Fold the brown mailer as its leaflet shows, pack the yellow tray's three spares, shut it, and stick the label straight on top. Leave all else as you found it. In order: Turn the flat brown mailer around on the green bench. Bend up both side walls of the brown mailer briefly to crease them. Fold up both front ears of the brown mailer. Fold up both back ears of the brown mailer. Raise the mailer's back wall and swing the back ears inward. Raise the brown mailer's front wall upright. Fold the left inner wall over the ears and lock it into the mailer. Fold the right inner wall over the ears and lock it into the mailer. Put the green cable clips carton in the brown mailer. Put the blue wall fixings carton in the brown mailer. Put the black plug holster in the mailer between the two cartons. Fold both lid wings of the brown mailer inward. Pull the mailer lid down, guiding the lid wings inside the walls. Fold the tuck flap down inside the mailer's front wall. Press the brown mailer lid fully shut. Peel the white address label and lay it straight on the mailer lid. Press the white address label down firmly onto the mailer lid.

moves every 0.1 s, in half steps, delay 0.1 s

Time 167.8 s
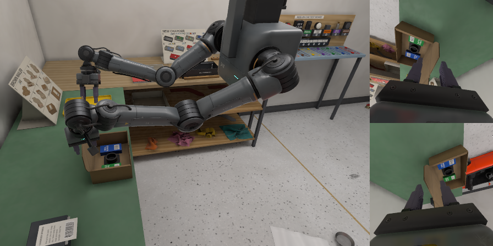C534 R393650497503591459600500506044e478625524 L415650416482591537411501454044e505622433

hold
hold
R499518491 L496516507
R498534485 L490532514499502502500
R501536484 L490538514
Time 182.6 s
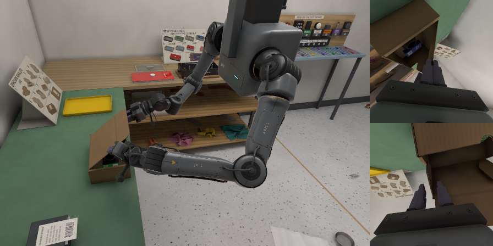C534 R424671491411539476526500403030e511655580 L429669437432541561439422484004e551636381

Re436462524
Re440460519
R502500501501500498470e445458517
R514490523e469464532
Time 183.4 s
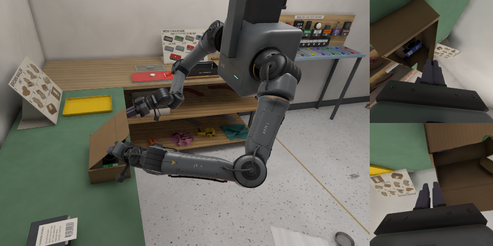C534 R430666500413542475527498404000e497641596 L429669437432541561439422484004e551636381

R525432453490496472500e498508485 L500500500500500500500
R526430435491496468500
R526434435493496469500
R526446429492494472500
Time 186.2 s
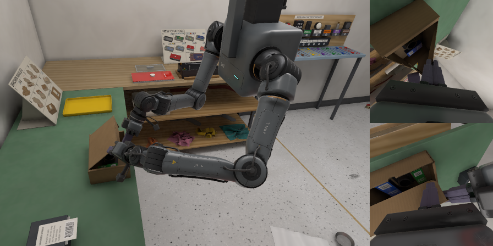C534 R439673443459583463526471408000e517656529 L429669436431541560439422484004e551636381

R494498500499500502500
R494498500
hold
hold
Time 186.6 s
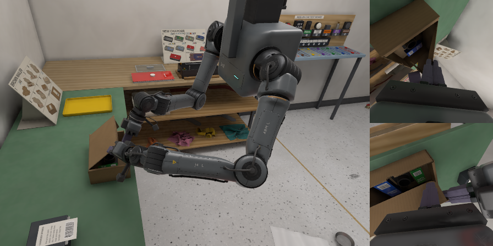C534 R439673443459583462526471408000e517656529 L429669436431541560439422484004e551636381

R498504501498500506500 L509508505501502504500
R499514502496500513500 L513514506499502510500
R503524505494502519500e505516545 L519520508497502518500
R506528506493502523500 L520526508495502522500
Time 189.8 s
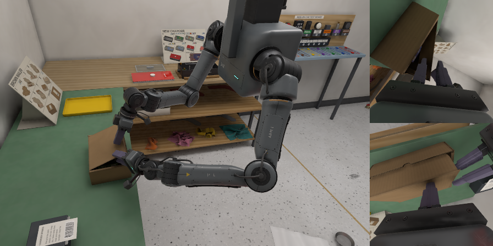C534 R431673453464591477528487405000e507653529 L434677438421524557466406492026e562643384

L511498493
R500500500 L524494484
L537492474
L545490463500500500524
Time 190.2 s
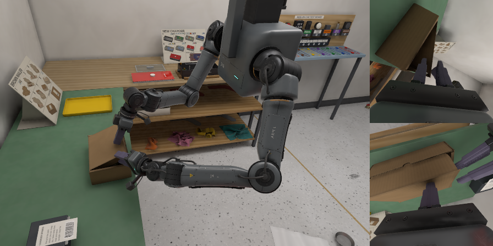C534 R431673453464591477528487405000e507653529 L439676434421523556466406492026e567642381

L547490443
R500502500 L541488427
R504510501 L526490420498494499500
R508520502 L509494423496488499500
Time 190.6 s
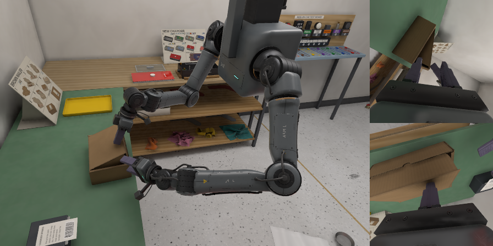C534 R431674453464590477528486405000e508653529 L447674420420524555466406492050e576636374

R509530505 L490500430492480498500
R510532503 L476504434490472497500
R507532504 L469504436490468497500
R507534504 L469504436491468495500
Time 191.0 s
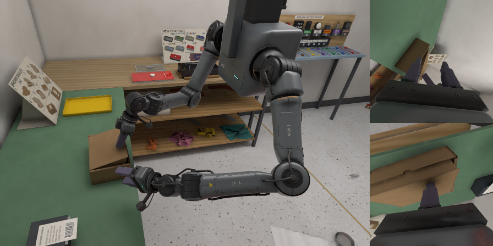C534 R433680453464590477528486405000e510654530 L444674406413528540466406492050e578634373

R505534504 L471504437489468495500
R505534504 L469504436489468496500
R505528504 L470504434489468496500
R505524504 L472504435489468495500
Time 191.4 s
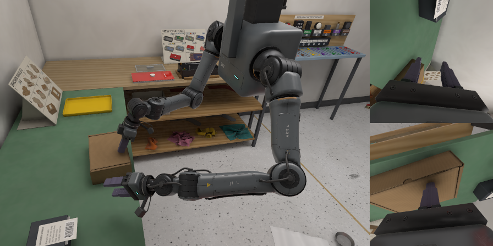C534 R434687454464590477528486405000e513656532 L437675390407534512465407491050e576637375

L474504435489468496500
L474504435490468497500
R503506503 L476504436491470495500
R502496501 L477502439489470495500
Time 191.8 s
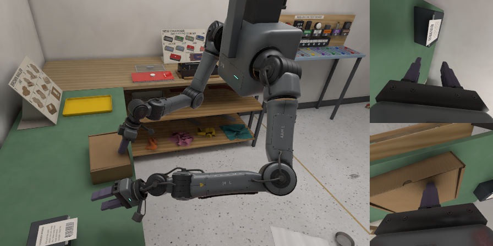C534 R434687454464590476528486405000e514656532 L430676375408537488464407489050e570640378

R500480500 L482504450490474497500
R497466497 L485502466494482498500
R495466494 L491500481496490499500
R497476495
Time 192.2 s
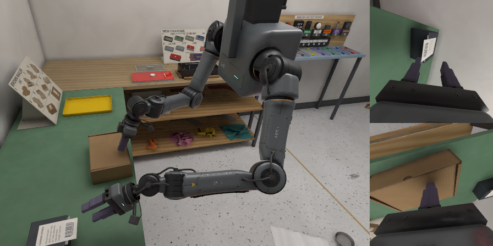C534 R434682454464590477528487405000e511655531 L427676367411537473464407489050e565641381

R501488498
hold
hold
R498500499
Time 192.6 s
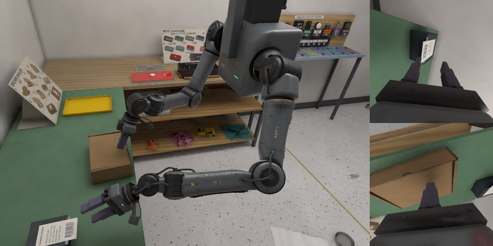C534 R434680454464591477528486405000e511655531 L427676367411537472464407489050e565641381

hold
hold
L493510496
L483524493
L472536489
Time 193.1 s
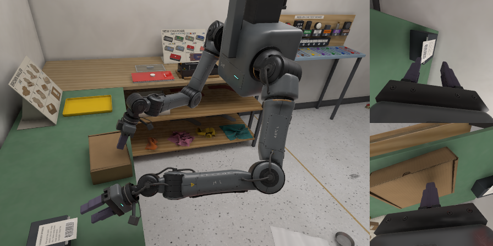C534 R434680454464591477528486405000e511655531 L427677367411537472464407489050e565642382

L464540487
L462532486
L464516487
L469506491
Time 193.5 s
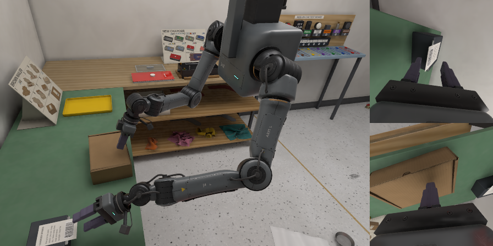C534 R434680454464591477528487405000e511655531 L418685364411537472464407489050e554643387

L477502493
L489502496
hold
L500502500
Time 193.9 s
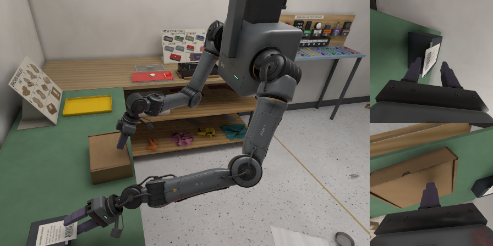C534 R434680454464591477528487405000e511655531 L414686362411537472464407489050e550642388

L500500500500502500460
L500500500500502500460
L501500498500500500460
L500500500500500500460
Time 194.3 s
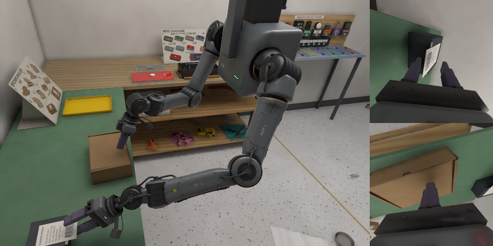C534 R434680454464591477528486405000e511655531 L414686362411537473464407490040e550642388

L499500502500500500467
hold
hold
hold
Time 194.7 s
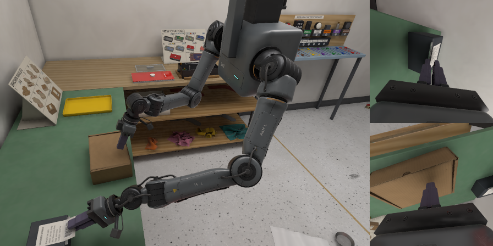C534 R434680454464591477528486405000e511655531 L414686363411537473464407489001e550642388

hold
hold
hold
hold
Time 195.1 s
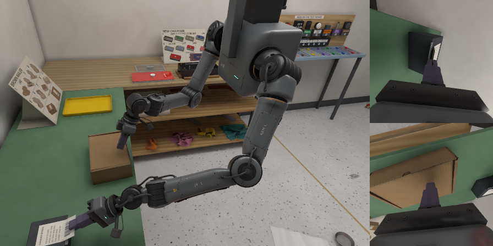C534 R434680454464591477528486405000e511655531 L414686363411537473464407489000e550642388

L499500498
hold
L497498497
hold
hold
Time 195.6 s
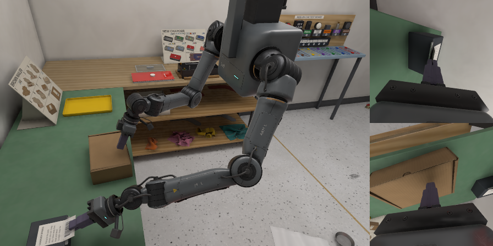C534 R434681454465591477528486405000e511655531 L414686363411538473464407489000e550642388

R489498509502490501500 L499482498
R480496519506478502500 L501466498
R476494524509472505500 L504452499
R475494528509468505500 L505442504
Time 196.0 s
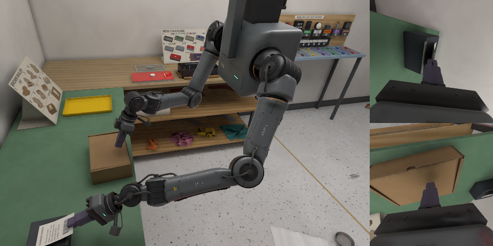C534 R430680457466591475541491409000e511655531 L415679362411537473464407489000e552641385

R470494530509468505500 L505436506
R470494530509468505500 L504440514
R470494530511466504500 L506460544
R472494529511466504500 L506484577502498501500
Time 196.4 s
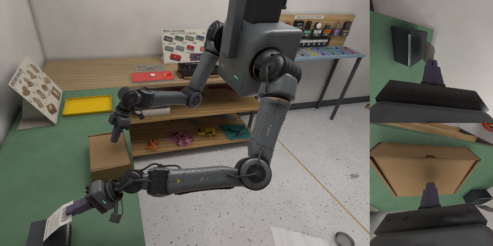C534 R424678464470592474563499422000e510654529 L416667367411537473464407490000e555639382

R470494530509468505500 L506498598
R469494532509468505500 L506500602
R472494531511468505500 L507500600
R470492529511468505500 L507500600500498500500
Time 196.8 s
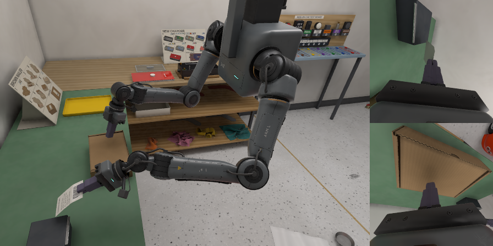C534 R417677470473593474580507441000e507652528 L417667389411537472464407488000e555644388

R470492530509468505500 L506500602
R470494530510466503500 L506500602
R472494531511466504500 L507500600
R470494530511468505500 L507500600498498499500
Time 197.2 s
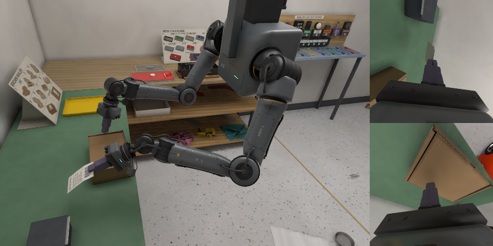C534 R411676477477594475592513464000e502649527 L419667411412538472464407488000e551648396

R469494532509468505500 L506500602
R469492532509468505500 L506500602500498500500
R472494531509468505500 L507498600
R472494529509468505500 L507500600
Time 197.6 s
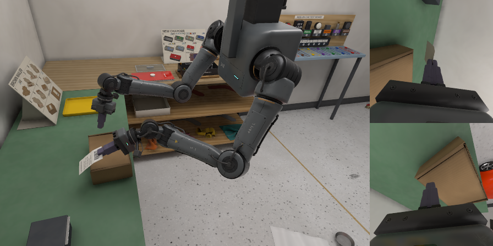C534 R404674484480595476598518489000e496645527 L421667434412538471464407488000e544651407

R473494527510472503500 L507500600500498500500
R478496523508478502500 L507500600
R488496513503486503500 L507500599
L508500590500498500500
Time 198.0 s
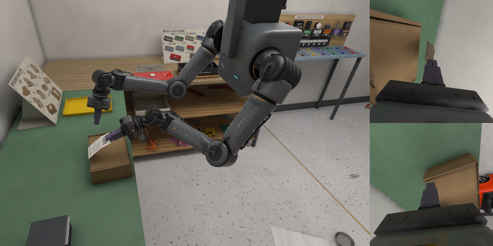C534 R399673489481596477598521508000e491642528 L422666456412538470464407488000e535652422

L506500569
L501500544
L500500519
hold
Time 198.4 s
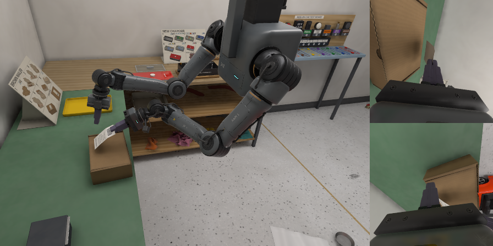C534 R399673489481596477597521508000e491642528 L423667467413538469464407487000e532651431

hold
hold
hold
L500514500e499500498
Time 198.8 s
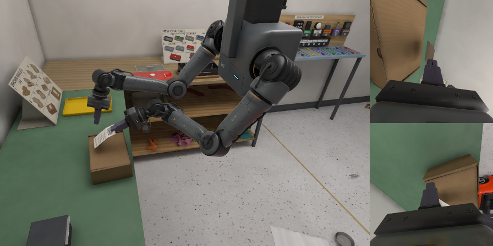C534 R399673489481596477597521508000e491642528 L423667467413538469464407487000e532651431

L499528502
L503536503
R501500498 L506540506
R504504489 L511540505
